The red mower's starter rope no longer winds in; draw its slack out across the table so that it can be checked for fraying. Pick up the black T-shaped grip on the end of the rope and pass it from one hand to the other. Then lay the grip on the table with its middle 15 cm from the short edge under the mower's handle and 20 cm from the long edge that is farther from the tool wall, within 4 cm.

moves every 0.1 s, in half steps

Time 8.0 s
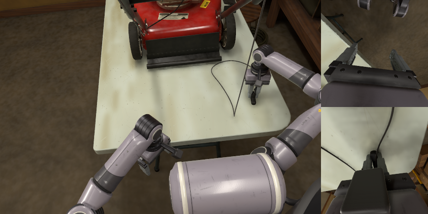C553 R580728428499599486600500493019e622674377 L477702340501600501435501424094e435670286

R500490500 L502500502502498498500
R500478498 L504500506504494494460e495490490
R499462490 L507498510507490487460e491484483
R498454478 L511498511511486483460e486488479
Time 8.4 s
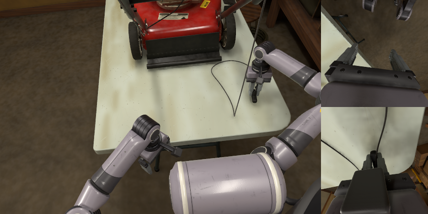C553 R579722426499599486600500493019e622672376 L478701341507600505440508420076e434668284

R497458454 L513498515514482479460e482500479
R495466428 L515496517516480477489
R493474410500500498500 L515494519518478477500
R493482400 L513496519518478477500e477530488
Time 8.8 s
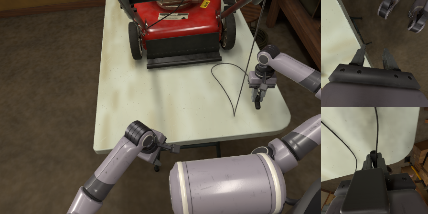C553 R578715410499599487600499493019e626667366 L482700345522595520456528414050e429670280

R492484396 L513496519516478475500e477534488
R490484396 L513496519516478475500
R486484399 L513494519516480477500
R479484401 L513494519516480477500
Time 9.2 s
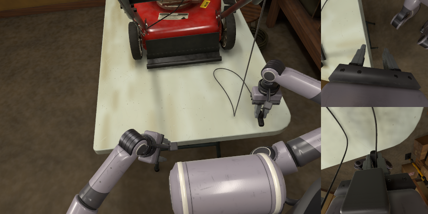C553 R575712387499599486600500492019e631665351 L485699350535587536478545413050e425676277

R463484408 L513494519518478477500
R448484420e503508510 L511494519518478477500
R431486437500500502500e493504543 L511494519516478475500
R418486452500502506500 L511492519516480475500
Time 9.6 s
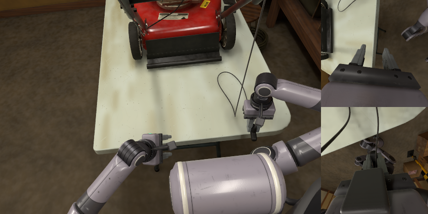C553 R565709372499599487600500492019e631664351 L487698353542575551499556417050e421681273

R410484471499508514500 L509492519516480477500
R407484491499512520500 L511492519516478477500
R408484507500514526500 L511492519518478477500
R411484517500516532500 L507492518518480475500
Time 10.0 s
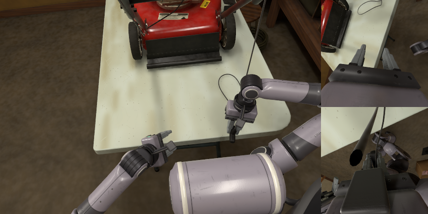C553 R543705370483598488597515483019e623657360 L489696358544557569526565429050e419686270

R413486522503520534500 L509492519516480475500
R414484524503520534500 L507492519516478477500
R414482524503520534500 L509490517516478477500
R414482526502520532500 L509492517516480477500
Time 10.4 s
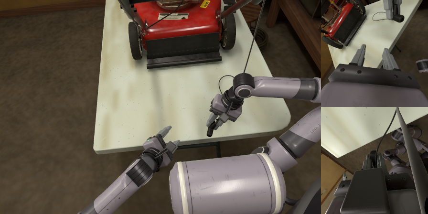C553 R524702375459591495587538469019e619655364 L491694362541540582548567443050e418691270

R416482526502520532500 L509492515516482479500e520606531
R418482526505520534500 L505492514513482481500e537644541
R420484526504520532500e475488518 L499494510509486485500e538606529
R428484523502518530500e472490522 L500496506505492492500e527558516
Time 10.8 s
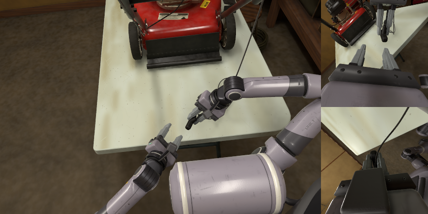C553 R507698380439579505571557459019e613650368 L492693365536528589562564455050e424714277

R445486518502512524500 L500500504504496496500
R465490511501508516500
R480494505501504508500
hold
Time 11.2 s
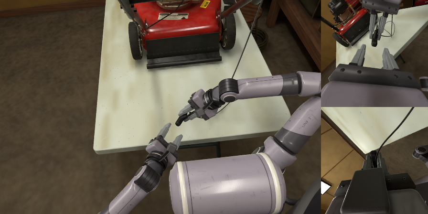C553 R500697382433573508564563456019e609647369 L492693365536526590563564456050e426717277

hold
R500500502
hold
hold
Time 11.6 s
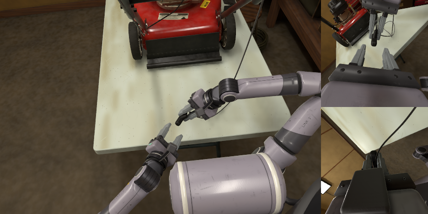C553 R500697382432573508563564456019e609647369 L492693365536526590563564456050e426717277

hold
R500500502
hold
hold
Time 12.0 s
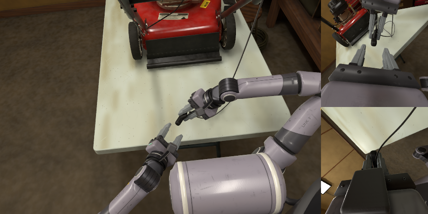C553 R500697383432573508563563456019e609647369 L492693365536526590563564456050e426717277

hold
L507500512e515512515
L514502525e532524530
L519504535e543528537
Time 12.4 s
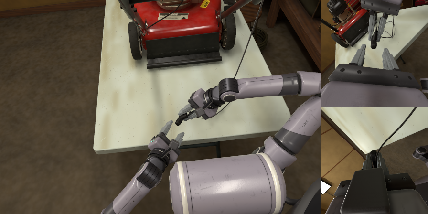C553 R500697383432573508564563456019e609647369 L494693369536526590563564456050e429720281

R500500500 L519504537500498500500e545524537
L516504531e536520527
L512504521500500500500e525512518
L505502510e513506509
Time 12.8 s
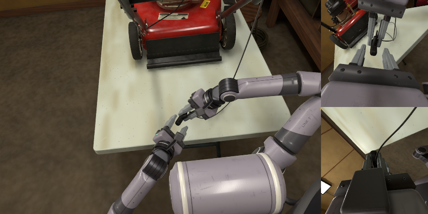C553 R500697383432573508564563456019e609647369 L498694375535527590563564456050e437724287

hold
L500500500
L500500500500500500460
L500500500500500500460
L500500500500500500460
hold
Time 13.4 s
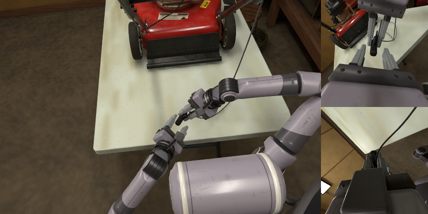C553 R500697383432573508563564456019e609647369 L498694375535527590563564456047e437725287

hold
L500500500500500500468
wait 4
R500498500500502500531
hold
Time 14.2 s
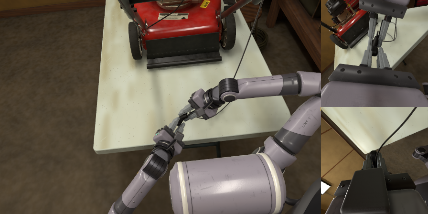C553 R501697382433574508564563456019e609647369 L497694375535526590564564456019e437725287

hold
R498500502500500502500
hold
hold
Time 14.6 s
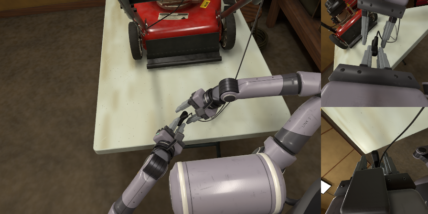C553 R500697383432573508563564456050e609647369 L498694375535527590563564456019e437725287

R506494498
R516484497
R531470492
R547456482 L496502502500500498500e508510501
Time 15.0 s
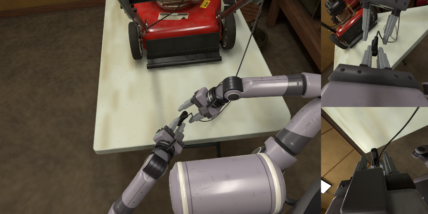C553 R504693382432573508563564456050e613650368 L498694375535527590563564456019e437725287

R552456466500500500540 L486506507498498494500e518524501
R548470446500500498540 L471516516495494490500e524534498
R540484439500500498540 L456524527493492484500e534546497
R528494450500500498540 L442532534488490479500e534546495
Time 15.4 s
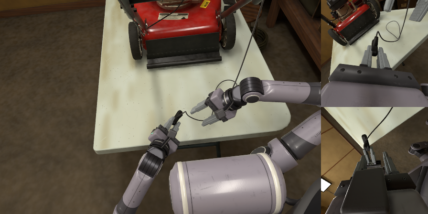C553 R514686372432573509563564456055e623657361 L491697379534527590570557456019e442732287

R516498471500500500539e510516495 L437536537488488475500
R505500488500500500500 L433538539488488475500
L431538539488488475500
L433536539488488475500
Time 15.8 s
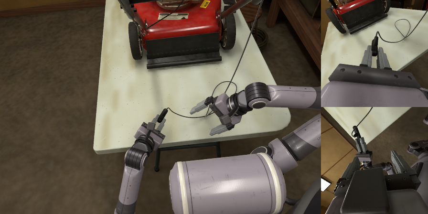C553 R516686368432573509563564456094e624659360 L479704386532529590581540458019e445737285

L435536539488488475500
L435538539488488475500
L435538537488488477500
L435536537488488477500e497486510
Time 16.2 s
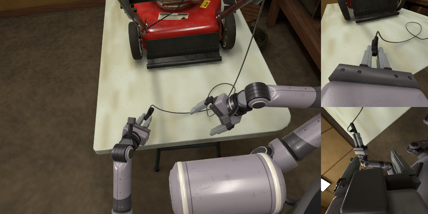C553 R516686368432573509563564456094e624659360 L462714396530532590591517463019e446736286

L441534537490488479500e497482510
L450534532491490483500
L468534524493494486500
L485532517e498496502
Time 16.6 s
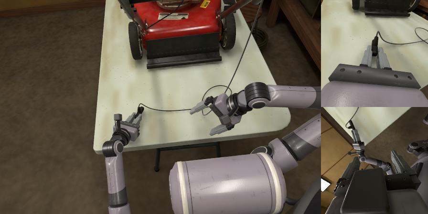C553 R516686368432573509563564456094e624659360 L451721403529534589595501469019e446733289

L497524510500498498500
L500516506
L500516504
L500516502
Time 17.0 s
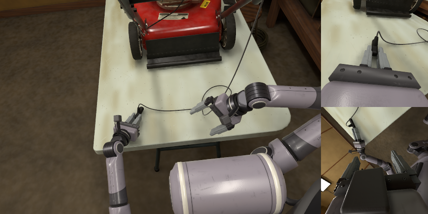C553 R516685368432573509563564456094e624659360 L451724404529532590595500469019e446733289

hold
hold
hold
hold
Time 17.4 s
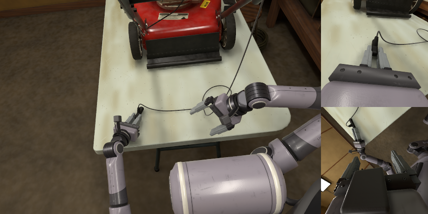C553 R516686368432573509563564456094e624659360 L451724404529531591595500470019e446734289

hold
hold
hold
hold
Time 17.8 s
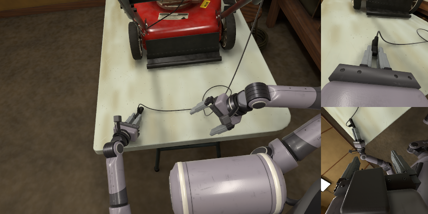C553 R516686368432573509563564456094e624659360 L451724404529531591595500470019e446734289

hold
hold
hold
L502514502494500502531
hold
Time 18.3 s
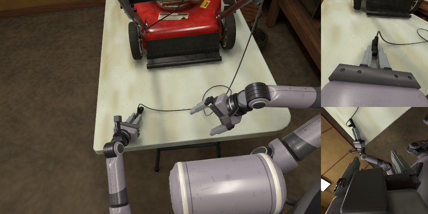C553 R516686368432573509563564456094e624659360 L451724404528531591595501470019e446734289

hold
hold
hold
hold
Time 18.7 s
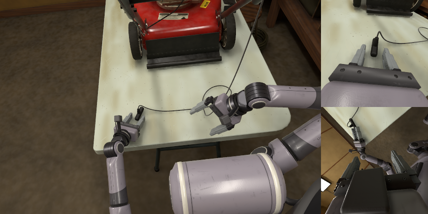C553 R516686368432573509563564456094e624659360 L451725404528533590595501470050e446734289

hold
L500500496498500500500
L497496490
L492488477498502500500
L487480463498504500540
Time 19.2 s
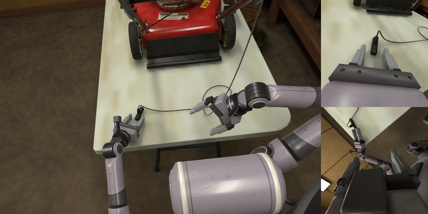C553 R516686368432573509563564456094e624659360 L450724402529534589595500469050e445734287

L478474451496508502540
L474470444494514502540
L469468440492520505540
L469470440490522505532
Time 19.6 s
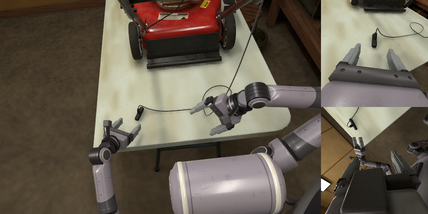C553 R516686368432573509563564456094e624659360 L444718390537539585592501460090e438733282

L474476450490520503500
L481484465494514502500
L489490483496508502500
L498496494
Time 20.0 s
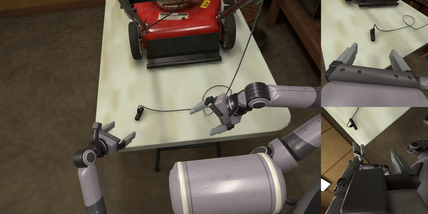C553 R516686368432573509563564456094e624659360 L440714382544544578587500450094e433728280

hold
hold
hold
hold
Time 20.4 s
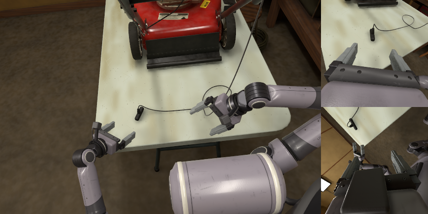C553 R516686368432573509563564456094e624659360 L440714382545544578587500450094e433728280

L500500500
hold
hold
hold
